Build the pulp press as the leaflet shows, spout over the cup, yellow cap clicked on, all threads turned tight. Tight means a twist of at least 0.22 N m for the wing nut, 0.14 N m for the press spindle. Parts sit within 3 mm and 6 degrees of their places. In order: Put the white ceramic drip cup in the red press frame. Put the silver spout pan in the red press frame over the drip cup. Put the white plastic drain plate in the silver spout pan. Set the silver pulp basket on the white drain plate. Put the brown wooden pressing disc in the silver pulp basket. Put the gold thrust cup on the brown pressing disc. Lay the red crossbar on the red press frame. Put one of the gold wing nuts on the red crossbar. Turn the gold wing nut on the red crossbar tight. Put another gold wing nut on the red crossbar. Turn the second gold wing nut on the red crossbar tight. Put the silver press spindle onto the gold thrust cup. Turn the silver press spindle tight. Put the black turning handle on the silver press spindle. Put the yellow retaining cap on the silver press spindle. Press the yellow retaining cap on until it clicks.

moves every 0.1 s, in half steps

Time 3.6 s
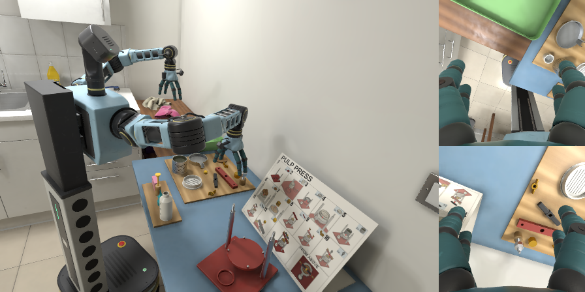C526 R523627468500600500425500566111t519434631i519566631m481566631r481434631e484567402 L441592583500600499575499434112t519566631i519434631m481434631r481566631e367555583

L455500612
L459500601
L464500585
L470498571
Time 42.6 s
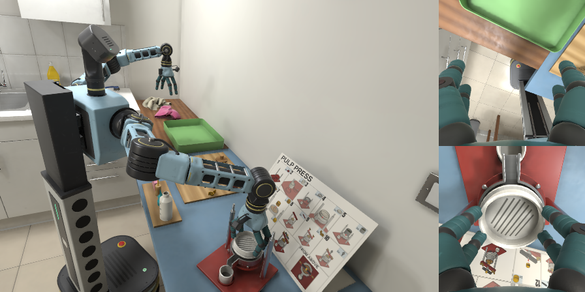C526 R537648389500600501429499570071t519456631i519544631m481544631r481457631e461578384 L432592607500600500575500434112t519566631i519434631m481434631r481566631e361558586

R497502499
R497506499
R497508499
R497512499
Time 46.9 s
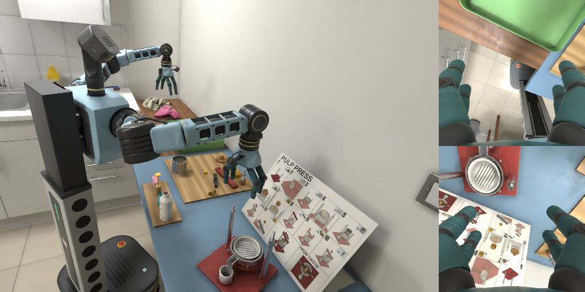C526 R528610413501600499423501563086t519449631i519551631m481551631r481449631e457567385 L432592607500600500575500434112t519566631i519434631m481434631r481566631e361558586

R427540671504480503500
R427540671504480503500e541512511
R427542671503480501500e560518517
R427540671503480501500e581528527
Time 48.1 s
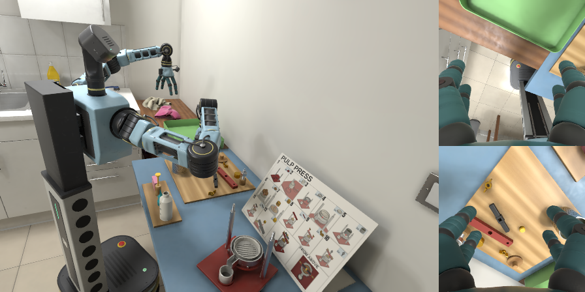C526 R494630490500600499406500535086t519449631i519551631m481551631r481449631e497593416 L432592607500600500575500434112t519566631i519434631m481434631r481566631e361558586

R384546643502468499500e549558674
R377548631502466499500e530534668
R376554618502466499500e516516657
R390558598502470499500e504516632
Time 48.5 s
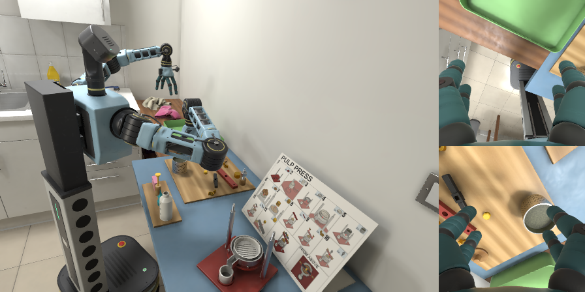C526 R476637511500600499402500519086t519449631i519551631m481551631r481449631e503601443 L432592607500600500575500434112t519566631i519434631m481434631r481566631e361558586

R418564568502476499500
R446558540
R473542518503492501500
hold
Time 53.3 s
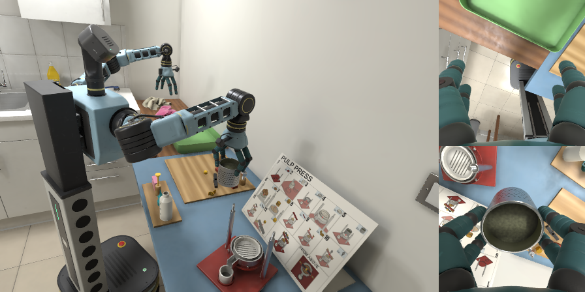C526 R520602423499600501421499561060t519462630i519539631m481539631r481462631e457566386 L432592607500600500575500434112t519566631i519434631m481434631r481566631e361558586

R575474324496520497500
R578498329496518497500
R570534349496516497500
R556570376496514497500
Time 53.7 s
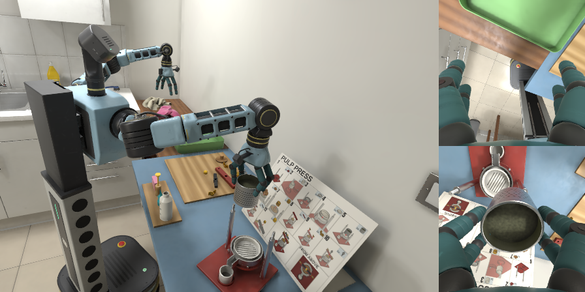C526 R533603398499600501427498568060t519462630i519539631m481539631r481462631e458564387 L432592607500600500575500434112t519566631i519434631m481434631r481566631e361558586

R538600414
R521616449
R508624476e502534490
R499624489
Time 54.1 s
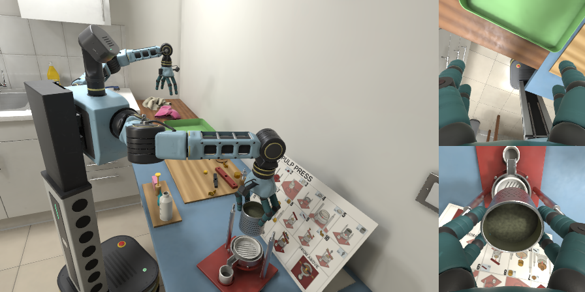C526 R537621389499600500429499570060t519462630i519539631m481539631r481462631e461568386 L432592607500600500575500434112t519566631i519434631m481434631r481566631e361558586

R496614496
R496598497
R496566500
R496536500
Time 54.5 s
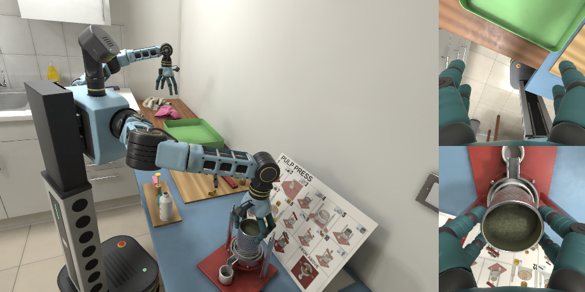C526 R537636389500600500429500570060t519462630i519539631m481539631r481462631e461572386 L432592607500600500575500434112t519566631i519434631m481434631r481566631e361558586

R496514502
hold
hold
R497498499
hold
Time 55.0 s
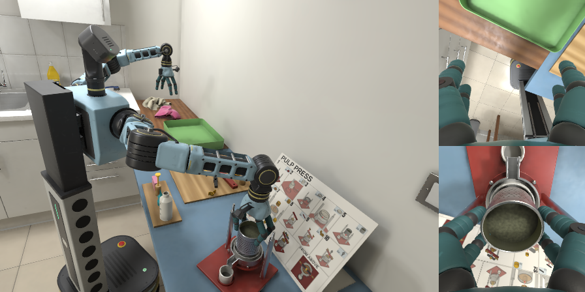C526 R537638389500600500429500570060t519462630i519539631m481539631r481462631e461572386 L432592607500600500575500434112t519566631i519434631m481434631r481566631e361558586

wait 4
R494494501
hold
hold
hold
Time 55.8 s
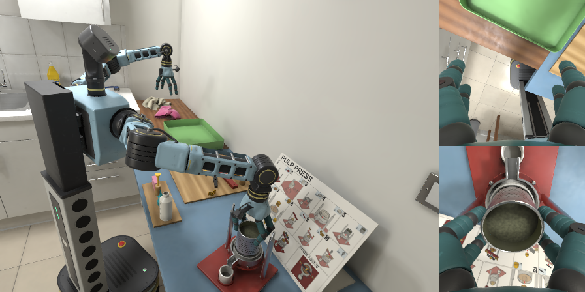C526 R537638389500600500429500570060t519462630i519539631m481539631r481462631e461572385 L432592607500600500575500434112t519566631i519434631m481434631r481566631e361558586

hold
R496496502t499516498i501474495m501474495r501525495
R497500504i501474495m501474495r501525495
R497504504i501474495m501474495r501525495
R498508501i501474495m501474495r501525495
R498508501i501474495m501474495r501525495
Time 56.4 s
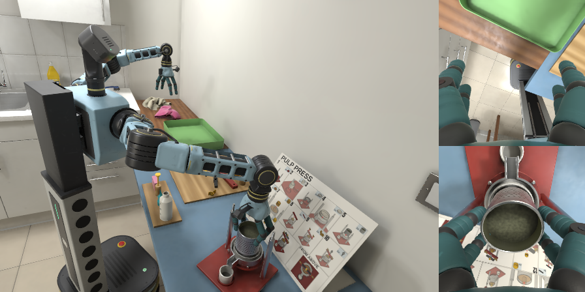C526 R537639389500600500429500570060t519462630i519539631m481539631r481462631e461572385 L432592607500600500575500434112t519566631i519434631m481434631r481566631e361558586

R497510499i501474495m501474495r501525495
R496510502i501474495m501474495r501525495
R496510500i501474495m501474495r501525495
R496510500i501474495m501474495r501525495
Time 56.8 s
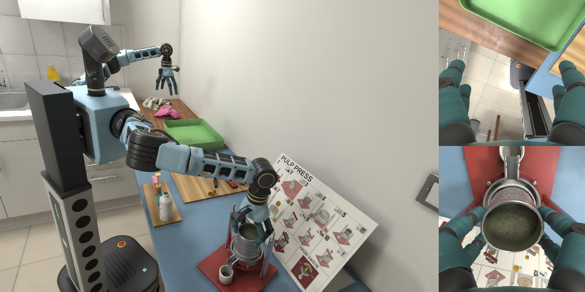C526 R537641390500600500429500570060t519462630i519539631m481539631r481462631e461572385 L432592607500600500575500434112t519566631i519434631m481434631r481566631e361558586

R497510499i501474495m501474495r501525495
R497510499i501474495m501474495r501525495
R498510501i501474495m501474495r501525495
R496508502i501474495m501474495r501525495
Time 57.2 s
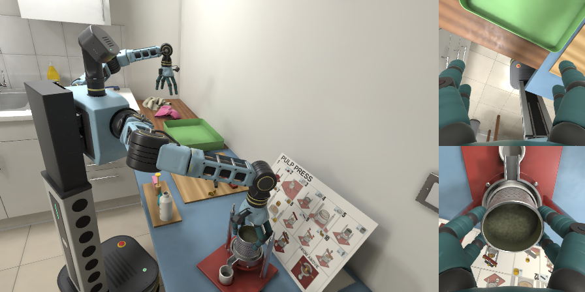C526 R537643389500600500429500570060t519462630i519539631m481539631r481462631e462573386 L432592607500600500575500434112t519566631i519434631m481434631r481566631e361558586

Ri501474495m501474495r501525495
R497496499i501474495m501474495r501525495
R497496499i501474495m501474495r501525495
Ri501474495m501474495r501525495
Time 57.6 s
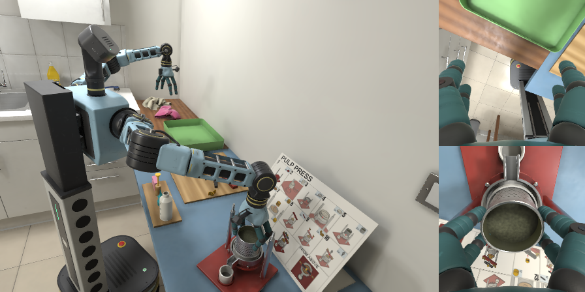C526 R537643389500600500429500570060t519462630i519539631m481539631r481462631e462573386 L432592607500600500575500434112t519566631i519434631m481434631r481566631e361558586

Ri501474495m501474495r501525495
Ri501474495m502474495r502525495
Ri502474495m502474495r502525495
R497498499t499514499i501478497m501478497r501521497
Rt500506499i501491499m501491499r501509499
Rt500499500i500501500m500501500r500499500
Rt500497500i500503500m500503500r500497500
Rt500496500i500504500m500504500r500496500
Rt500496500i500504500r500496500
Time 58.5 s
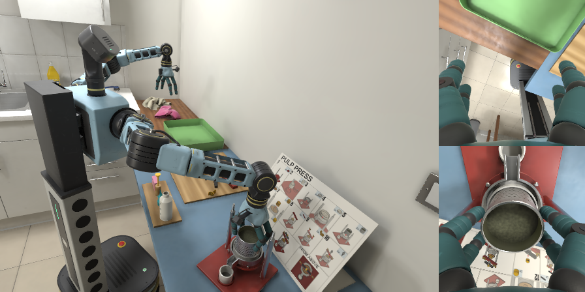C526 R537643389500600500429500570067t519459630i519542631m481543631r481459631e462573386 L432592607500600500575500434112t519566631i519434631m481434631r481566631e361558586

hold
Ri500501500
R496498502
hold
hold
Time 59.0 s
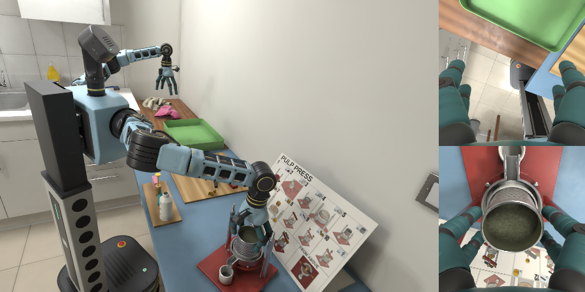C526 R537643390500600500429500570072t519456630i519544631m481544631r481456631e462573386 L432592607500600500575500434112t519566631i519434631m481434631r481566631e361558586

hold
R497496499
R497472499
R497440499
R497394499
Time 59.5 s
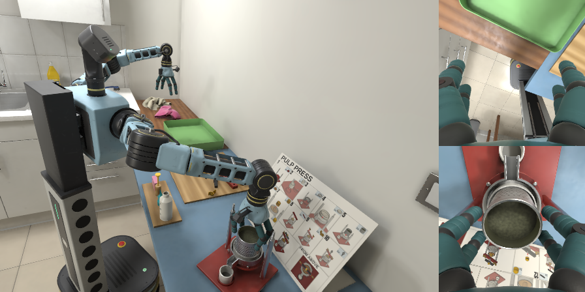C526 R537642389500600500429500570072t519456630i519544631m481544631r481456631e461572386 L432592607500600500575500434112t519566631i519434631m481434631r481566631e361558586

R497356504
R496338527e500472509
R493342562
R488390606
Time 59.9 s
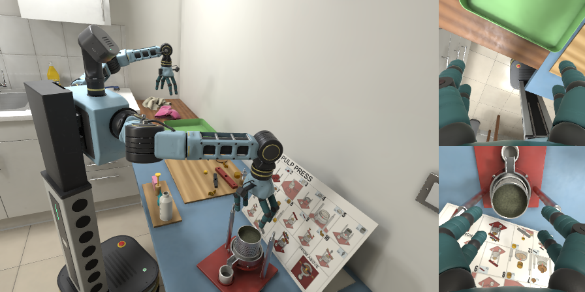C526 R537618392501600499429501570072t519456630i519544631m481544631r481456631e460567387 L432592607500600500575500434112t519566631i519434631m481434631r481566631e361558586

R486446646
R486498673
R483528685
R482542688e560520521
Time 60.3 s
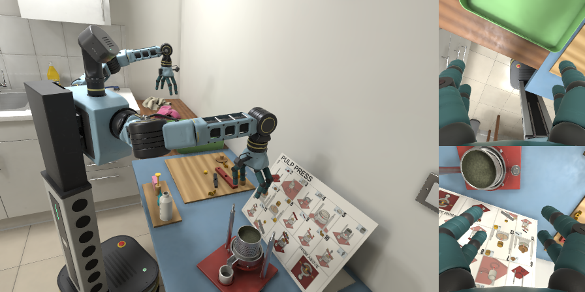C526 R535613416500600499429501570072t519456630i519544631m481544631r481456631e464565389 L432592607500600500575500434112t519566631i519434631m481434631r481566631e361558586

R480546689
R481548691
R481548691
R482548692
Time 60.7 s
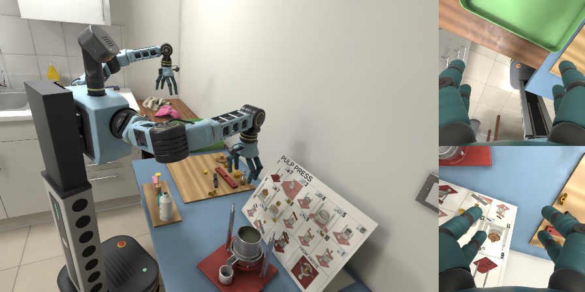C526 R533620445500600498429501570072t519456630i519544631m481544631r481456631e476570394 L432592607500600500575500434112t519566631i519434631m481434631r481566631e361558586

R482548692
R481550691
R481550691
R481548691e584636655
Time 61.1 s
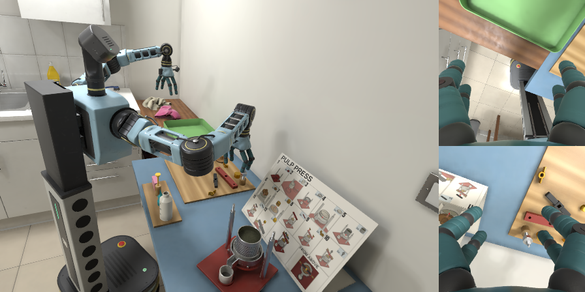C526 R530628474500600499429501570072t519456630i519544631m481544631r481456631e493589409 L432592607500600500575500434112t519566631i519434631m481434631r481566631e361558586

R481546691e566598664
R480546693e549560665
R480544693e535534668
R481544691
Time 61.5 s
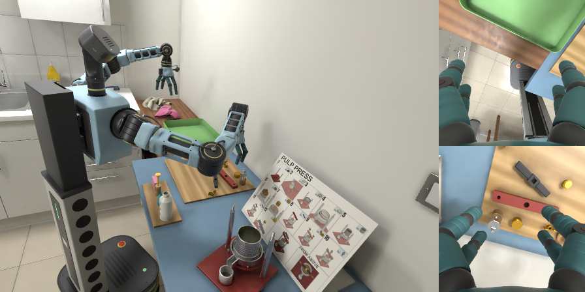C526 R528635503499600499429500571072t519456630i519544631m481544631r481456631e502602435 L432592607500600500575500434112t519566631i519434631m481434631r481566631e361558586

R483546690
R483546690
R483548690
R482550683
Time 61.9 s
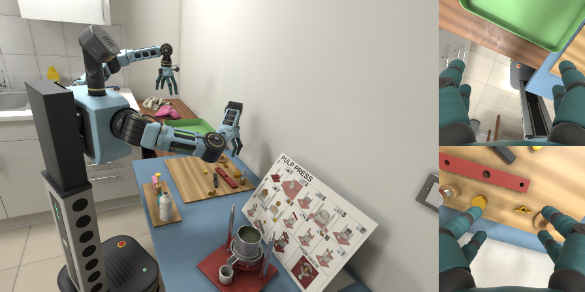C526 R526642532498600499429500570072t519456630i519544631m481544631r481456631e501604462 L432592607500600500575500434112t519566631i519434631m481434631r481566631e361558586

R482554674503500496500
R487558639
R489562595
R494550550
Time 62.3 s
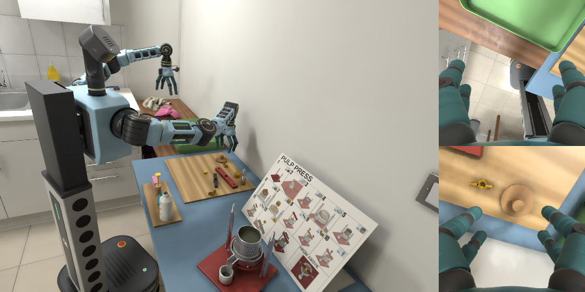C526 R523651556498600498429500570072t519456630i519544631m481544631r481456631e491601487 L432592607500600500575500434112t519566631i519434631m481434631r481566631e361558586

R497532521
hold
hold
hold
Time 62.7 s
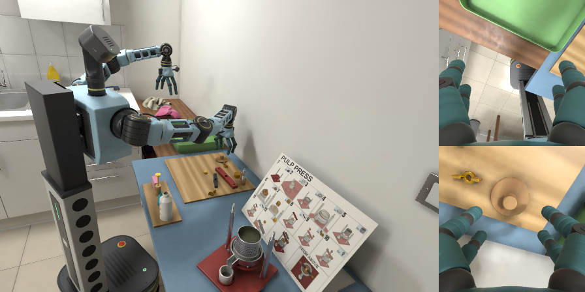C526 R523655559499600499429500570072t519456630i519544631m481544631r481456631e488601491 L432592607500600500575500434112t519566631i519434631m481434631r481566631e361558586

hold
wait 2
R500500496
R499500494
R499500494
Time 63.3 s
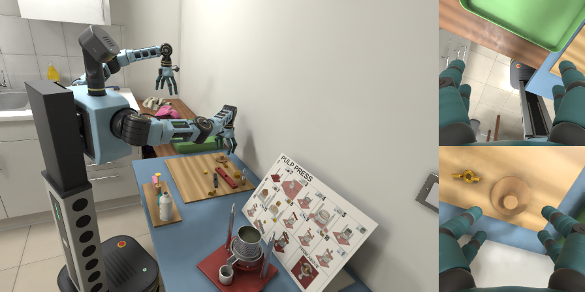C526 R523656559500600500429500570072t519456630i519544631m481544631r481456631e488601491 L432592607500600500575500434112t519566631i519434631m481434631r481566631e361558586

hold
hold
hold
R498516496
R497532495
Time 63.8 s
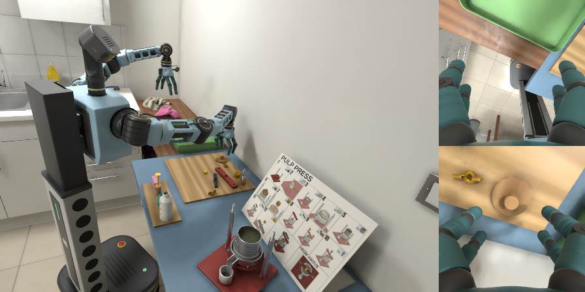C526 R523656559500600500429500570072t519456630i519544631m481544631r481456631e488601490 L432592607500600500575500434112t519566631i519434631m481434631r481566631e361558586

R497546495
R497548495
R498534496
R498520496
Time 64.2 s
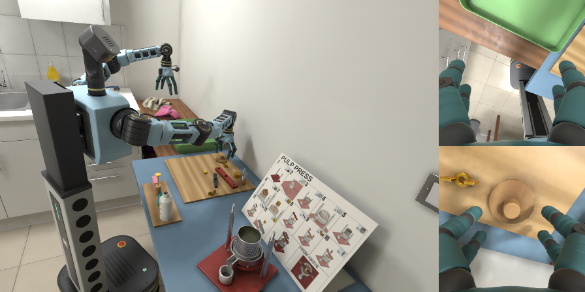C526 R523663559500600500429500570072t519456630i519544631m481544631r481456631e487604491 L432592607500600500575500434112t519566631i519434631m481434631r481566631e361558586

hold
hold
hold
hold
Rt500506500i500494500m500494500r500506500
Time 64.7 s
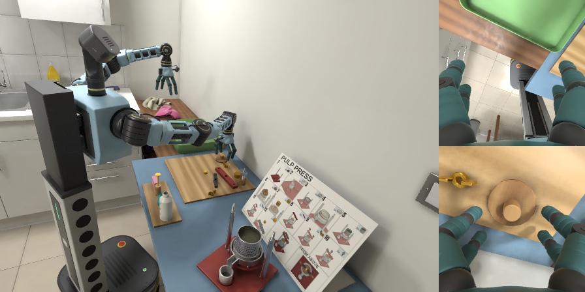C526 R523664559500600500429500570072t519456630i519544631m481544631r481456631e487604491 L432592607500600500575500434112t519566631i519434631m481434631r481566631e361558586

hold
Rt500506500i500494500
Rt500506500i500495500m500495500r500505500
Ri500495500m500495500r500505500
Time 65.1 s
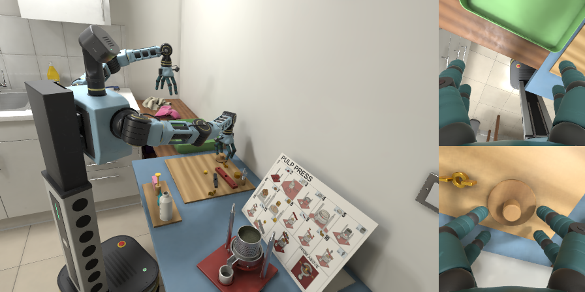C526 R523664559500600500429500570056t519464630i519537631m481538631r481463631e487604491 L432592607500600500575500434112t519566631i519434631m481434631r481566631e361558586

Rt500505500i500495500m500495500r500505500
Rt500505500i500495500m500495500r500505500
Rt500505500i500495500m500495500r500505500
Rt500504500i500495500m500495500r500505500
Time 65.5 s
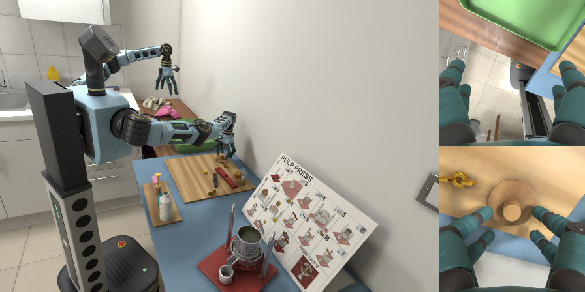C526 R524664559500600500429500570045t519470631i519532631m481532631r481468631e487604491 L432592607500600500575500434112t519566631i519434631m481434631r481566631e361558586

Rt500504500i500495500m500495500r500505500
Rt500504500i500495500m500495500r500505500
Rt500504500i500495500m500495500r500505500
Rt500504500i500495500m500495500r500505500
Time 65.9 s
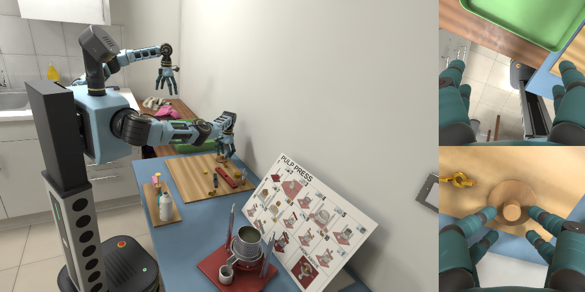C526 R524664559500600500429500570035t519475631i519526631m481527631r481474631e487604491 L432592607500600500575500434112t519566631i519434631m481434631r481566631e361558586

Rt500504500i500495500m500495500r500505500
Rt500504500i500495500m500495500r500505500
Rt500504500i500495500m500495500r500505500
Rt500504500i500495500m500495500r500505500
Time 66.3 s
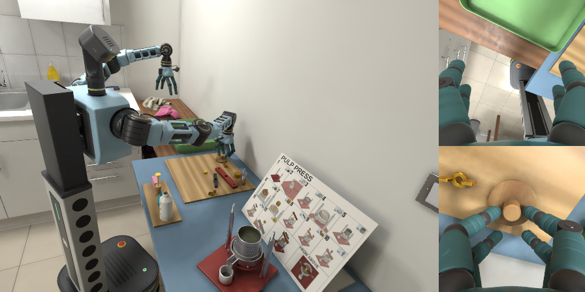C526 R523664559500600500429500570024t519480630i519521631m481521631r481480631e487604491 L432592607500600500575500434112t519566631i519434631m481434631r481566631e361558586

Rt500504500i500495500m500495500r500505500
Rt500504500i500495500m500495500r500505500
Rt500504500i500495500m500495500r500505500
Rt500498500i500501500m500495500r500505500
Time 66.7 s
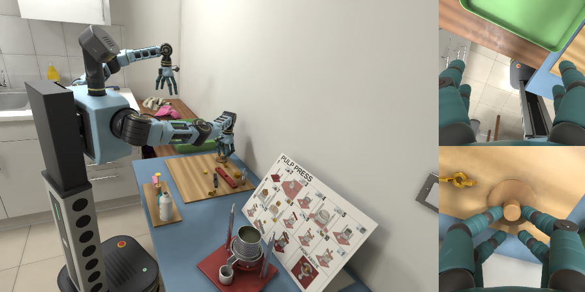C526 R524664559500600500429500570019t519483631i519518632m481515631r481485631e487604491 L432592607500600500575500434112t519566631i519434631m481434631r481566631e361558586

Rm500495500r500505500
Rm500495500r500505500
Rm500495500r500505500
Rm500495500r500505500
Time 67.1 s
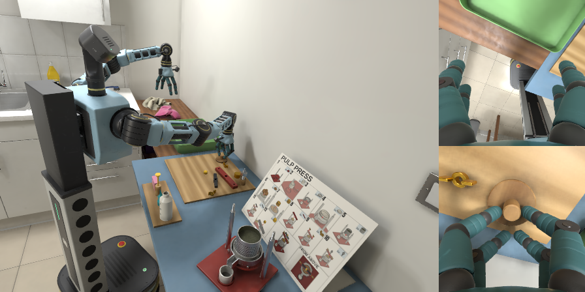C526 R523664559500600500429500570022t519480631i519519631m481509631r481491631e487604491 L432592607500600500575500434112t519566631i519434631m481434631r481566631e361558586

Rm500495500r500505500
Ri500499500m500497500r500502500
Rt500505499i500491498m500493497r500507497
Rt500504501i500495500m500497500r500503500
Rt500499501i500499500m500499500r500501500
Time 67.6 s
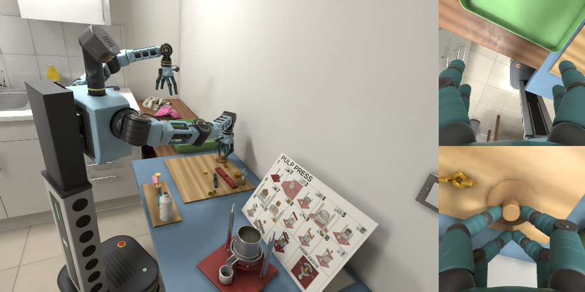C526 R524664559500600500429500570019t519482631i519517631m481507632r481493632e487604491 L432592607500600500575500434112t519566631i519434631m481434631r481566631e361558586

Rt500504498i500493497m500492496r500508496
Rt500509496i500485494m500484492r500516492
Rt500513495i500481492m500480489r500520489
hold
hold
Ri500482492
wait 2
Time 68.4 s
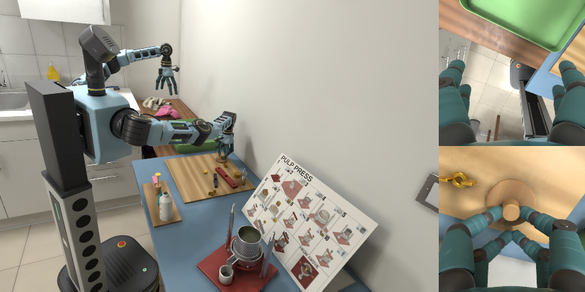C526 R523664559500600500429500570016t519483630i519515631m481506631r481495631e487604491 L432592607500600500575500434112t519566631i519434631m481434631r481566631e361558586

R498474483
R499448467
R504426424
R509418384
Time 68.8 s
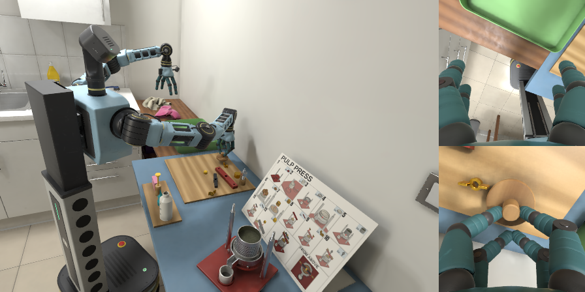C526 R524657553500600500429500570016t519483630i519515631m481506631r481495631e492605485 L432592607500600500575500434112t519566631i519434631m481434631r481566631e361558586

R511420347
R513424328
R513426321
R513426321
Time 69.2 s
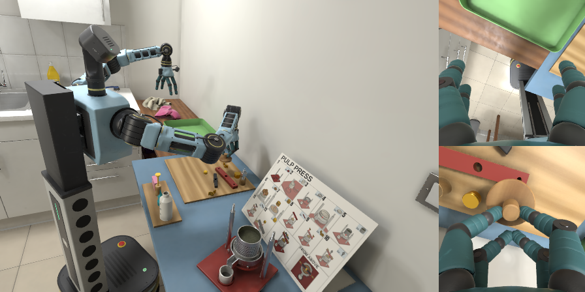C526 R527645528501600501429500570016t519483630i519515631m481506631r481495631e502606459 L432592607500600500575500434112t519566631i519434631m481434631r481566631e361558586

R513426321
R513426324
R512426322
R513426324
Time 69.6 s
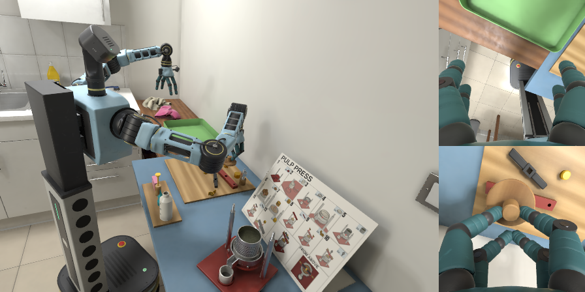C526 R529634501501600501429500570016t519483630i519515631m481506631r481495631e503600435 L432592607500600500575500434112t519566631i519434631m481434631r481566631e361558586

R512426322
R513426324
R512426322
R513426324
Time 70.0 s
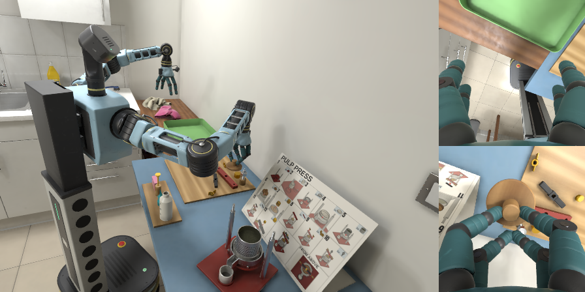C526 R532624474500600501429500570016t519483630i519515631m481506631r481495631e495590413 L432592607500600500575500434112t519566631i519434631m481434631r481566631e361558586

R512428322
R513432321
R513440319
R513448317e416452439
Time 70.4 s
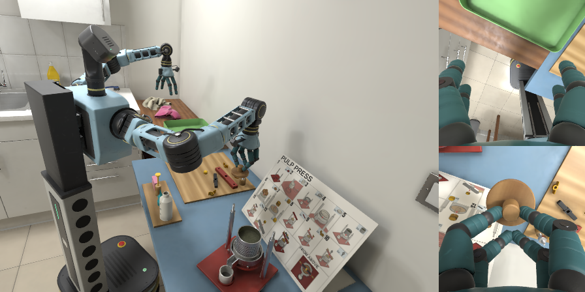C526 R535614447500600500429500570016t519483630i519515631m481506631r481495631e482578397 L432592607500600500575500434112t519566631i519434631m481434631r481566631e361558586

R513456315
R512468313e427464461
R513478310e434462470
R512492313
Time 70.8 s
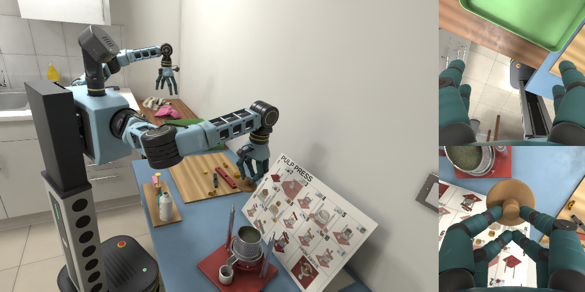C526 R538609419499600501429499570016t519483630i519515631m481506631r481495631e470572390 L432592607500600500575500434112t519566631i519434631m481434631r481566631e361558586

R511516325
R509544343
R506576383
R504598422
